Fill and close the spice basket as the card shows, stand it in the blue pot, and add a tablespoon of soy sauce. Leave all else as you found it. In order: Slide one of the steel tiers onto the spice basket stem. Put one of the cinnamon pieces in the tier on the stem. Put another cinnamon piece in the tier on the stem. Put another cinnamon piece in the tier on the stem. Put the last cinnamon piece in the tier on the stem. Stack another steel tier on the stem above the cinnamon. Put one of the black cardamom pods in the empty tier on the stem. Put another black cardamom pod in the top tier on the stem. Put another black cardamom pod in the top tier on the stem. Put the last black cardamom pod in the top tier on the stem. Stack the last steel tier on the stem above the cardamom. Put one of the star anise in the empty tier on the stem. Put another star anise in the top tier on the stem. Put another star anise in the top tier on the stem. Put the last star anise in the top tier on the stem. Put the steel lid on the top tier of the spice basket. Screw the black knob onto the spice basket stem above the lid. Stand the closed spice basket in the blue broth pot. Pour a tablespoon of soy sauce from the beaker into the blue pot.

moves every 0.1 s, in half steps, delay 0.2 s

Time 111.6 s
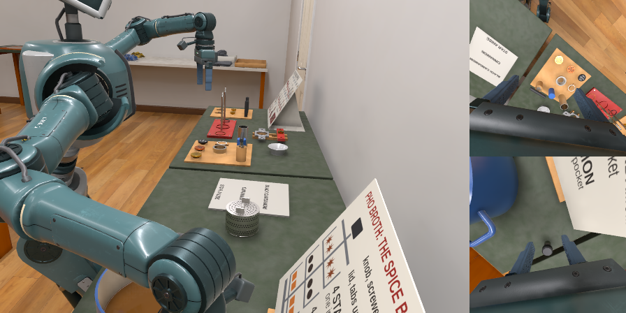C521 R491612312500600501594501466054e431554356 L474559573500600499468501595110e409516610

R484516471
R495506487500498500500
hold
hold
hold
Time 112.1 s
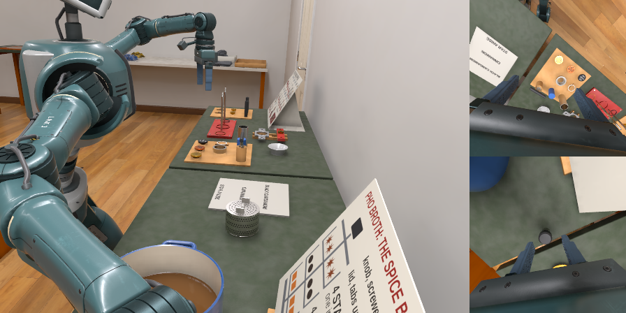C521 R487616304500600501595500469054e433554356 L474560573500600499468501595110e409516610

hold
R494526499
R487550499498500499500
R490554498
R496542500
R500524500
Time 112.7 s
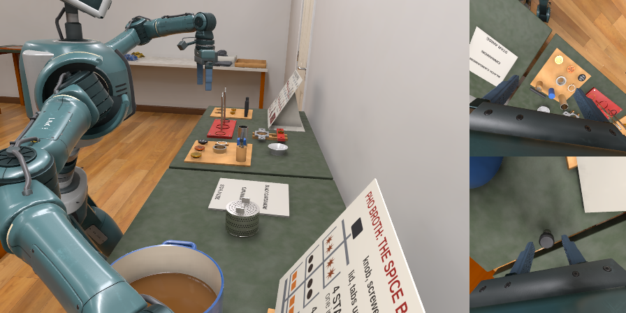C521 R485624304500600500595500469054e432556356 L474559573500600499468501595110e409516610

hold
hold
R500500500500500500468
hold
hold
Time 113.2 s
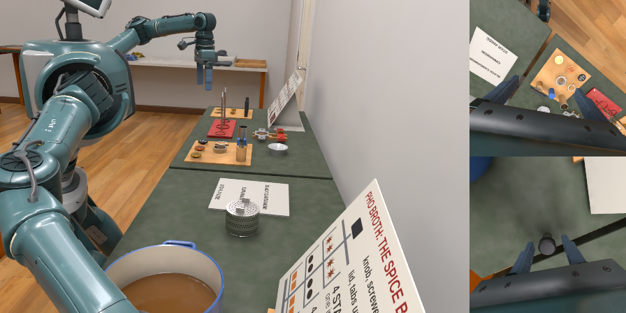C521 R485628304500600500595500469050e433556356 L474560573500600499468501595110e409516610

R500500500
hold
hold
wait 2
R502468501500498500500e492498499 L508516475501508492500
R504434506500496500500e483488495 L516532448503518484500
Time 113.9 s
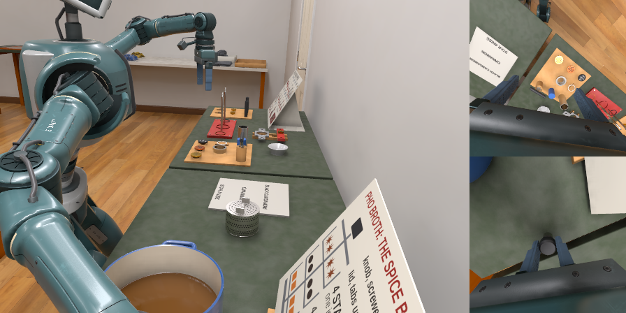C521 R485628304500600500595500469031e433556356 L474560573500600499468501595110e409516610

R514420528502488501500e476484496 L521542431502524479500
R528420551501476503500e479490498 L524546423501526477500
R541426567499468502500e483492499 L525548420502528475500
R544436575500462500500 L524548419502528475500
R545442582502460501500 L524546419500528474500
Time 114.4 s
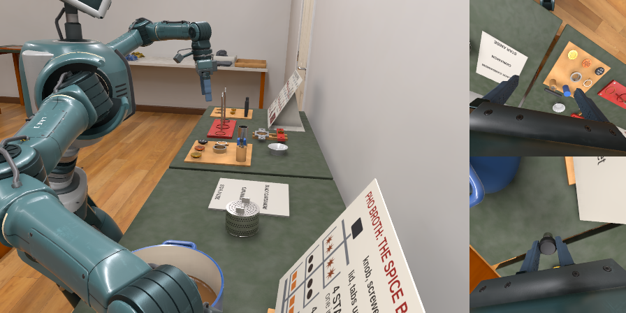C521 R489610311500600500598500482031e428554355 L479569557517599500486502599110e416518608

R546444585502458501500 L524546417500528474500
R544450590502456501500 L524548417498526473500
R540458595502454501500e515498500 L523548416496526474500e548514475
R534466599502452501500e519502502 L523546416495528476500
R530474602502448501500 L523544414495528476500
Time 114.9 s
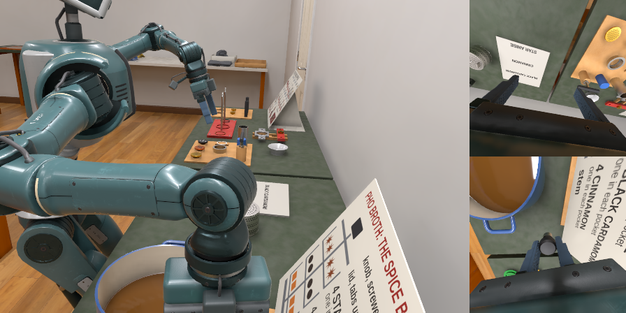C521 R501595335500600499598500521031e430551355 L485582535539592493512502599110e428522602

R524486606502446501500 L523546414493528475500
R519496608502446501500 L523546416491526475500
R516502611502446501500 L521546415491526475500
R512508609502446501500e523498503 L521546415490526476500
R511512611502446501500 L521546415488528477500
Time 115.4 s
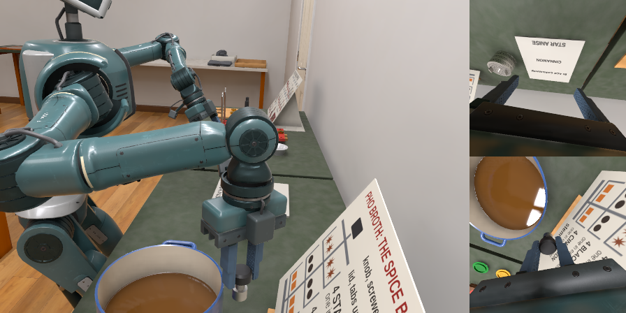C521 R507590363500600499577500564031e435549356 L491594512555580476538502593110e442533594

R512510609503446499500e522494500 L521546415488528477500e530570465
R510512611502444501500e543482507 L521546415488526477500e526572463
R510514611502442501500 L521544415485526479500e520576463
R507514612502442501500 L520544417485526479500e512578466
R505514611500442500500 L518544423486526481500
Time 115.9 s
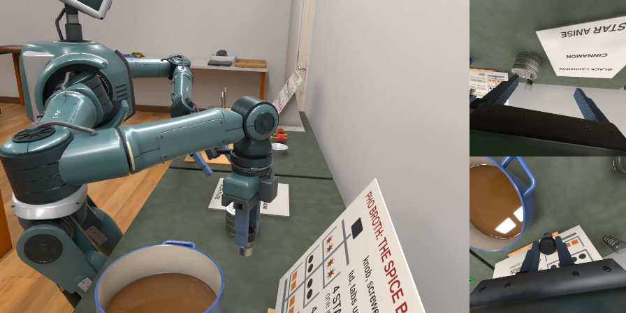C521 R509593393500600500534500594031e445546358 L496606488560564453560502580110e451552584

R505516611500440500500 L515534439489520485500
R505518611502440501500 L511524459492512488500
R503518610502438501500 L506512481496506494500
R501518609502436501500 L503504497
R501520611502436501500e579476560
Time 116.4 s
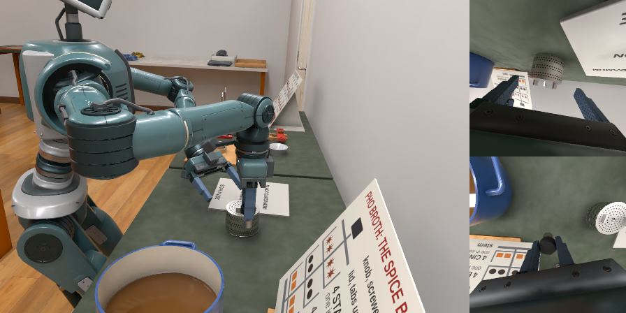C521 R510597422500600500479500598031e465540366 L499615471558550436574500567110e451566577

R501522611500436500500
R500522608501436498500
R496522601502440501500
R496516576502452501500
R498512551502468501500
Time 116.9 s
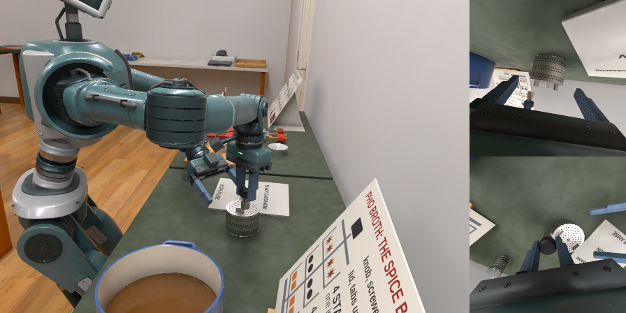C521 R510603451500600499427500569031e485536385 L500615471558550436574500567110e451566577

R498506525503484499500
hold
hold
hold
L517510481
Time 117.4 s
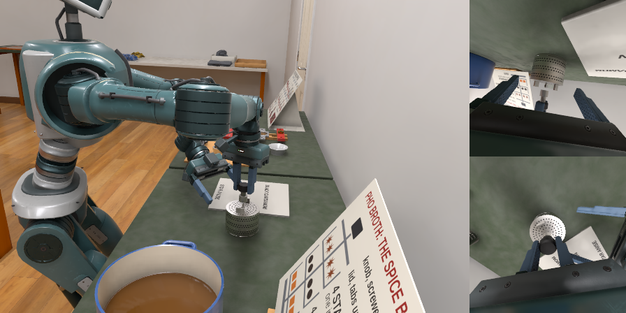C521 R509605461500600500415500552031e489536390 L499615471558550436574500567110e451566577

L534520462
L539528454
L538530457
L532528466501500498500e513512453
L524520473
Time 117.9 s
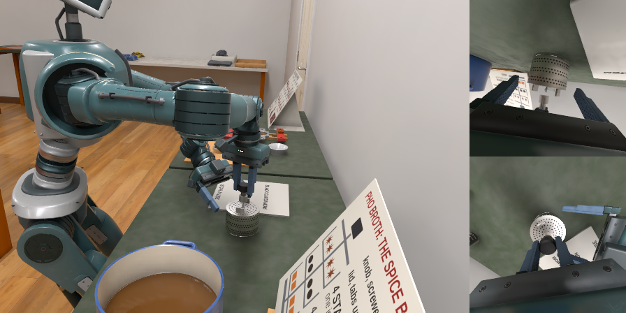C521 R509605461500600500415500552031e489536390 L506620464558550436574500567110e455570566

L513510486
hold
hold
L500500500500500500470
hold
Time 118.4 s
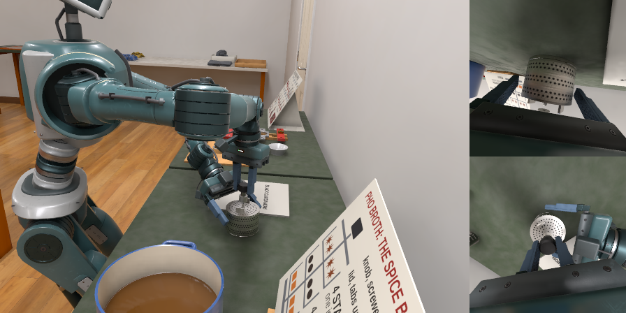C521 R509605461500600500415500552031e489537390 L511623459558550436574500567110e456571561

hold
hold
hold
hold
hold
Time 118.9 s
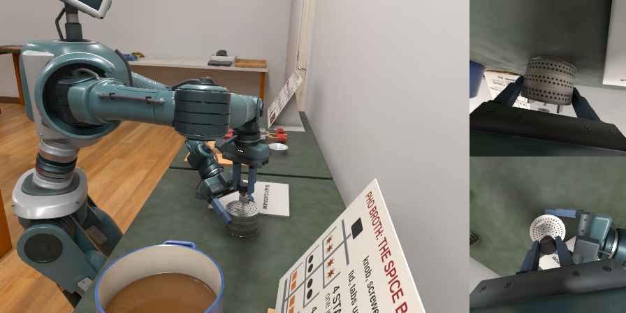C521 R509605461500600500415500552031e489537390 L511623459558550436574500567088e456571561

L500500500500500500492
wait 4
R500512500498500499500
R500522500e505500509
R500524500
R498520499500508500500
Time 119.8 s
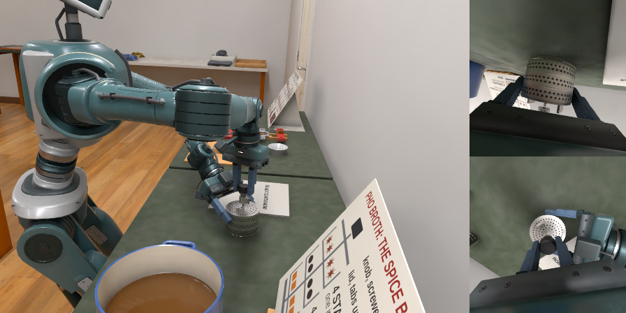C521 R509608461500600499415501552031e489537391 L511623459558550436574499567088e456571561

R498512499500548500500
R500506500502592501500
R499506502500614500500
R499506502500620500500e501502503
R500506500501620498500
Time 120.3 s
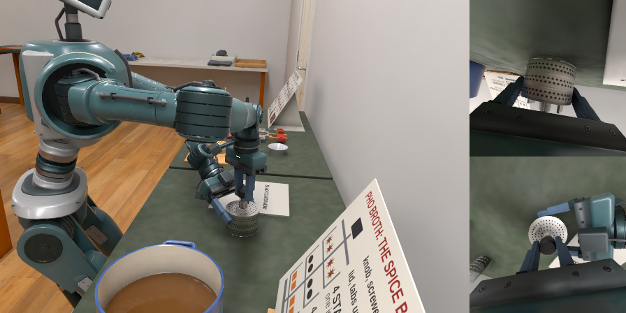C521 R509610461500600499456500590031e490538391 L511623459558550436574499567088e456571561

R500506500501620498500e501498503
R500506500501620498500
R500506500501618498500
R500506500501620498500
R500506500501620498500e500502500
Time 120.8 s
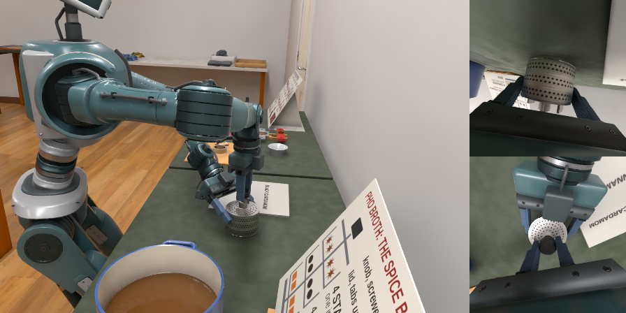C521 R509610461500600500559500580031e490538391 L511623459558550436574500567088e456571561

R500506500501620498500
R500506500501620498500
R498506499501620498500e499502497
R498506499501620498500
R498506499501620498500e498496499
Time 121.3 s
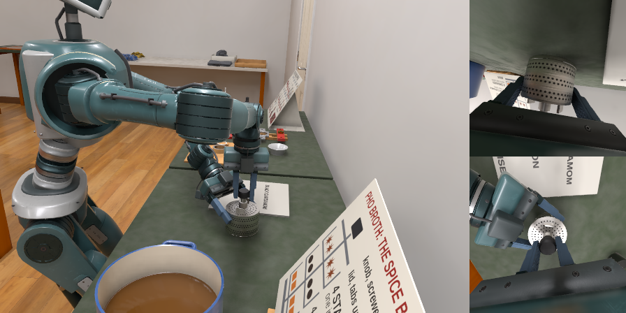C521 R509610461499600500599501483031e490538391 L511623459558550436574499567088e456571561

R498506499501618498500
R498506499499618497500
R498506499499620497500
R498506499500620500500e500502500
R498506499500620500500
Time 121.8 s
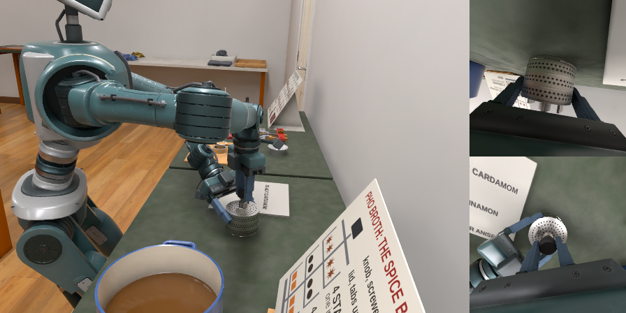C521 R509610461500600501530500405031e489538390 L511623459558550436574499567088e456571562

R497506501500620500500
R497506501500620500500e502500501
R497506501500618500500
R497506501501620498500
R497506501501620498500e501502503
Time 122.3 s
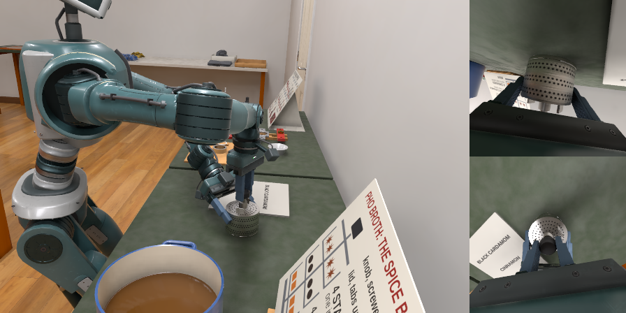C521 R509610461500600500429500429031e489538390 L511623459558550436574500567088e456570561

R499506502500612500500
R499506502500570500500
R499506502500526500500
hold
hold
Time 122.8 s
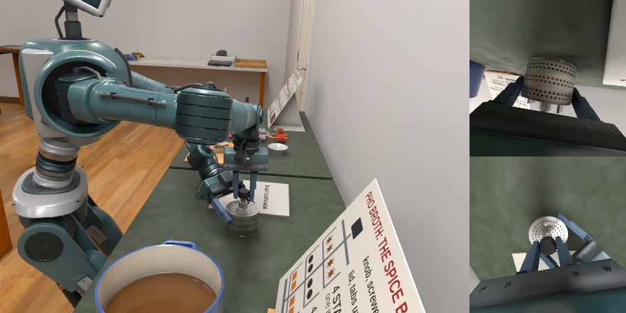C521 R509610461500600500400500497031e489539391 L511623459558550436574500567088e456571561

R499506502500500500514
hold
hold
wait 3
R500502500
hold
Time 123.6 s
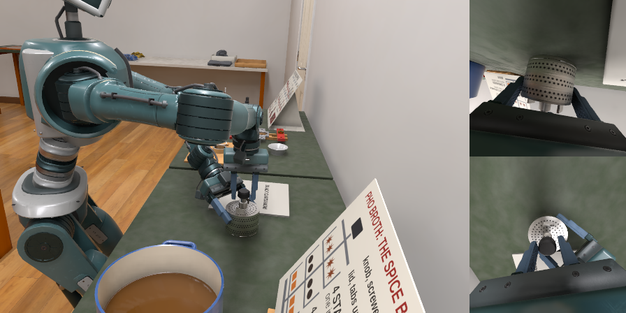C521 R509611461500600500400500497044e490539391 L511623459558550436574500567088e456570561

R500500500500492500500
R500500500500452500500
R500500500500408500500
R500500500500386500500e499494502
R500500500500382500500
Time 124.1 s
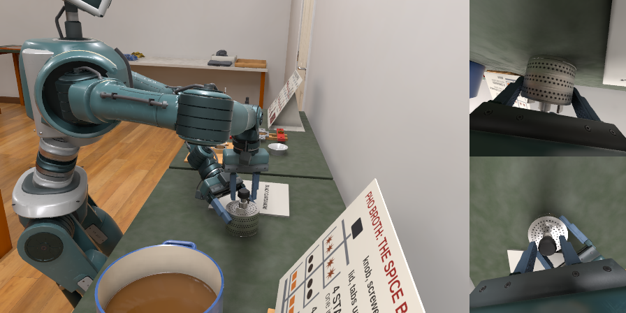C521 R509611461500600500407500463045e490539391 L511623459558550436574500567088e456571561

R500498500500380500500
R501498498499380502500
R500500500499380502500e501496498
R500500500500382500500
R500502500500380500500
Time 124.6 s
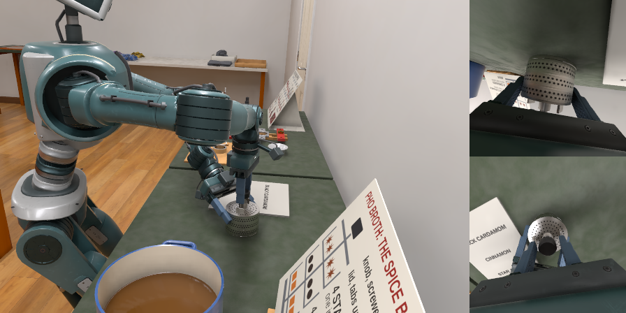C521 R509611461500600500491500400045e489539391 L511623459558550436574499567088e456571561

R498502499500380500500
R500500500500380500500e500496504
R500500500499382502500
R500498500499382502500
R500498500500380500500 L500500500
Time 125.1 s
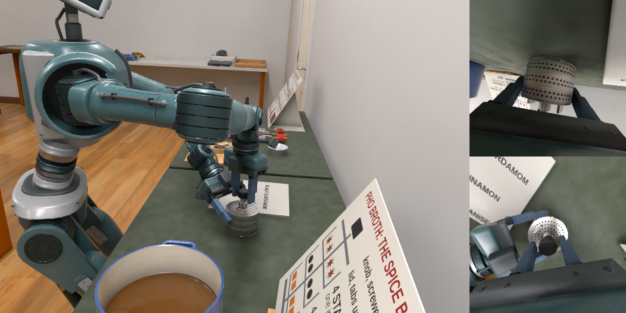C521 R509611461500600500585500447045e489538391 L511623459558550436574500567088e456571561

R500500500500380500500e501494503
R500500500499380502500
R500500500499382502500
R500502500500382500500
R500500500500380500500
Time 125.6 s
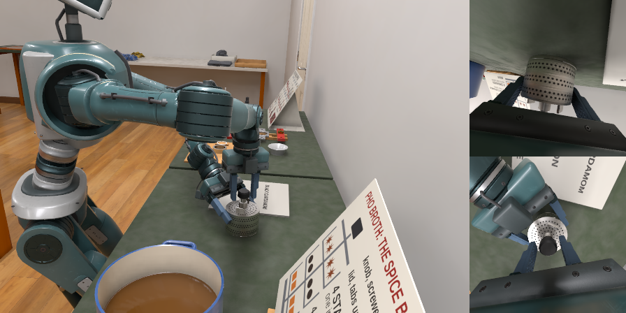C521 R509611461499600500585501552045e490538391 L511623459558550436574500567088e456571561

R500500500499380502500e501496503
R500500500499382502500
R500500500500382500500
R500500500500380500500e500498500
R500500500499380502500
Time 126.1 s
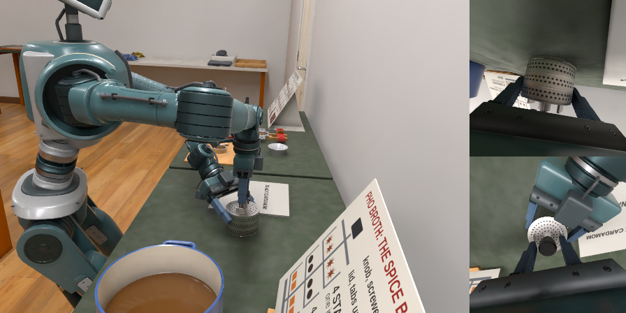C521 R509611461500600500492500600045e490538391 L511623459558550436574500567088e456571561

R500500500499380502500
R500502500499388502478
R500500500500430500500
hold
hold
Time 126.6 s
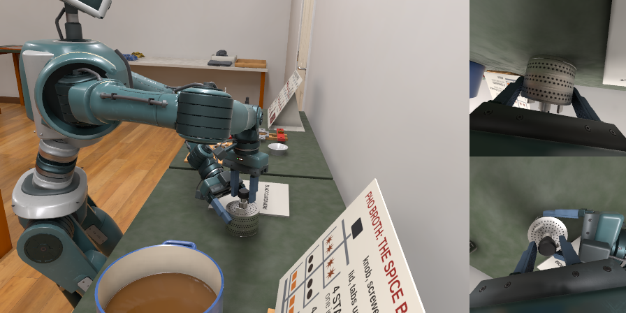C521 R509611461500600500413500550036e490538391 L511623459558550436574500567088e456571561

R500500500500500500500
hold
R500500500500508500500e500492500
R500500500500550500500e501492503
R500500500500594500500
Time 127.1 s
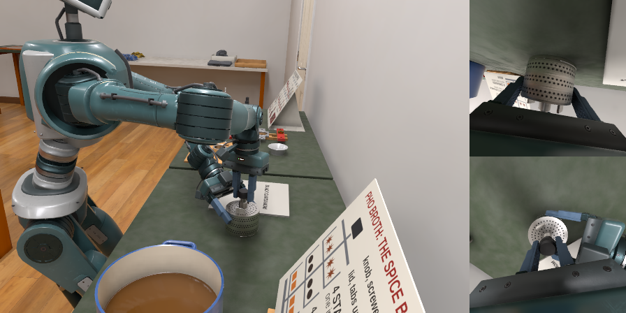C521 R509611461500600500414500550031e490538391 L511623459558550436574500567088e456571561

R500500500501614498500
R500500500501618498500
R500500500501620498500e499498497
R500500500501620498500
R500500500500620500500
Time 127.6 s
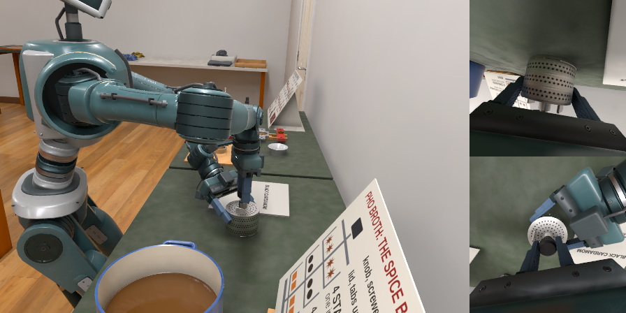C521 R509611461500600500495500600031e490538391 L511623459558550436574499567088e456571561

R500500500500620500500e499498497
R500500500501618498500
R500500500499618497500
R500500500499620497500e501498503
R500500500501620498500
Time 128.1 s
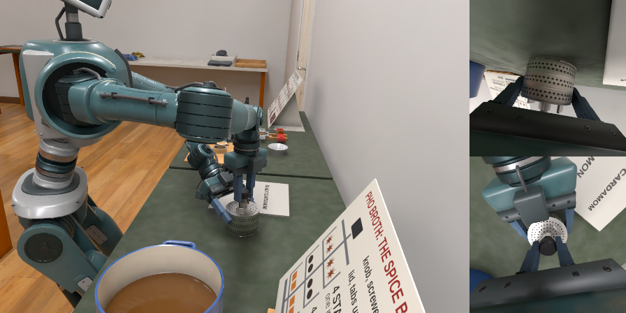C521 R509611461499600500587500550031e490538391 L511623459558550436574499567088e456571561

R500500500501620498500
R500500500501620498500
R500500500501618498500e499498497
R500500500499618497500
R500500500499620497500
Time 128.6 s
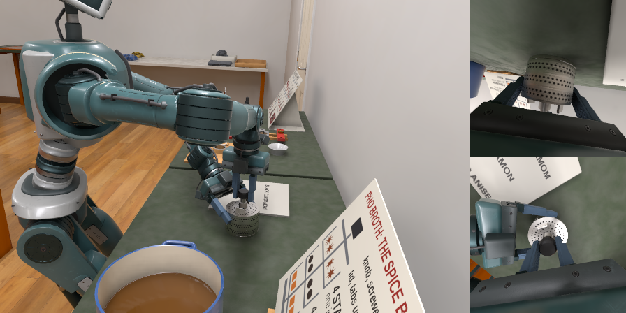C521 R509611461499600501583501444031e489539390 L511623459558550436574499567088e456571561

R500500500499620497500e500498500
R500502500499620497500
R500500500498620499500
R500500500500620500500e500498500
R500502500500618500500
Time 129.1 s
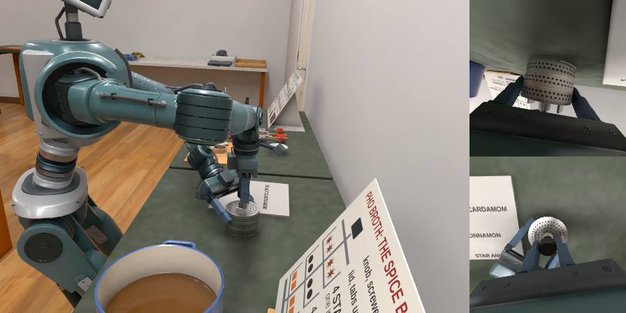C521 R509611461500600501487501401031e489539390 L511623459558550436574500567088e456571561

R500500500498618499500
R500500500498620499500
R500500500498620499500e502494505
R500502500500612500500
R499500502500570500500
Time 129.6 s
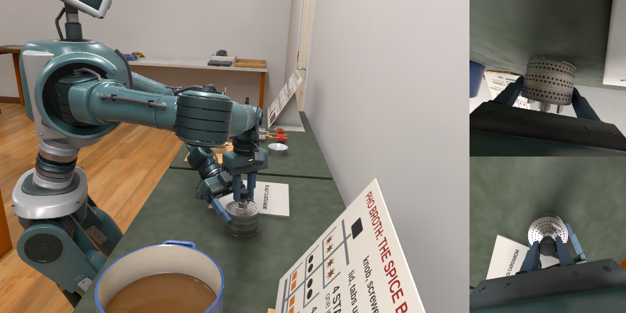C521 R509611461500600500406500466031e489539391 L511623459558550436574500567088e456571561

R499500502500526500500
hold
hold
R500500500500500500513
hold
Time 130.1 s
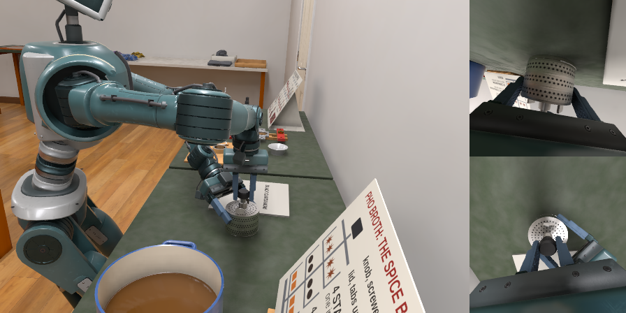C521 R509611461500600500400500498031e489539391 L511623459558550436574500567088e456571562

hold
hold
R500500500500492500500
R500500500500450500500
R500500500500406500500
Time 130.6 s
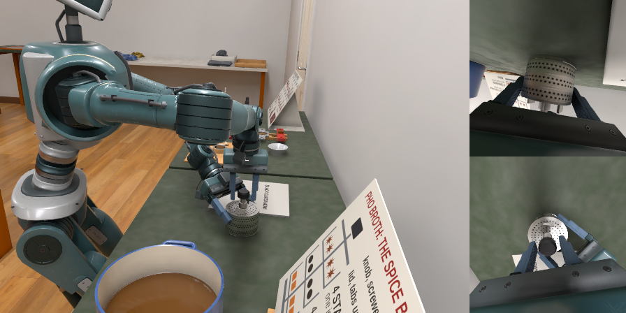C521 R509611461500600500400500496044e489539391 L511623459558550436574500567088e456571561

R500500500500386500500
R500500500500382500500e500496500
R500502500499380502500
R500502500499380502500
R500500500500380500500
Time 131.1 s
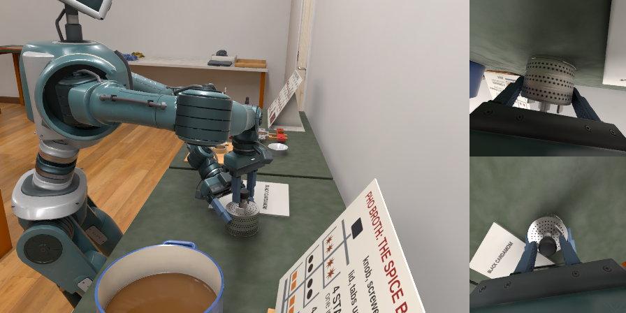C521 R509611461500600500449500414044e489539390 L511623459558550436574499567088e456571561

R500498500500380500500e499494502
R500500500500380500500
R502500501500380500500
R500500500500382500500
R500500500499382502500e501496503
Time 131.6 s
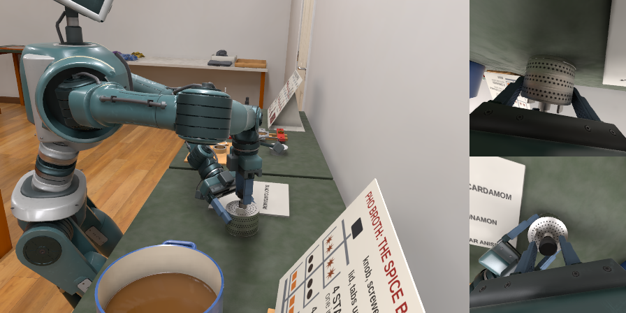C521 R509611461500600501555500416044e489539390 L511623459558550436574499567088e457571562

R500500500499380502500
R500500500500380500500
R500500500500380500500
R500500500499380502500e502498501
R500500500499380502500
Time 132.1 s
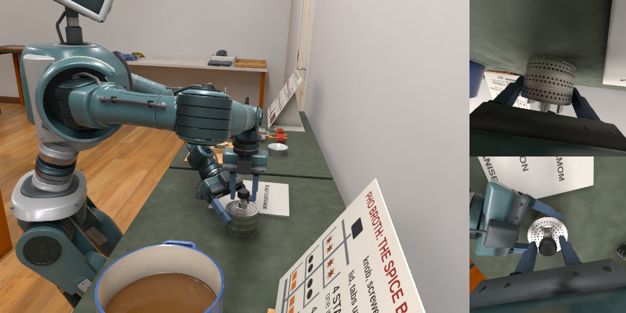C521 R509611461500600500599500511044e489539390 L511623459558550436574500567088e457571562

R500500500500382500500
R500502500500382500500e499498497
R500500500499380502500
R500500500499380502500
R500500500500380500500
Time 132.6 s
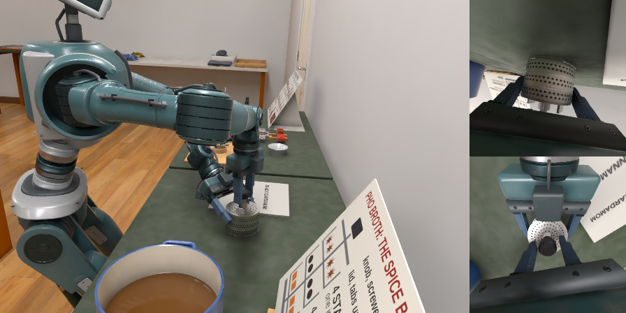C521 R509611461500600500545500589044e489539391 L511623459558550436574499567088e456571561

R500500500500380500500e499496497
R500500500499380502500
R500500500499382502500
R500500500500390500478
R500500500500430500500
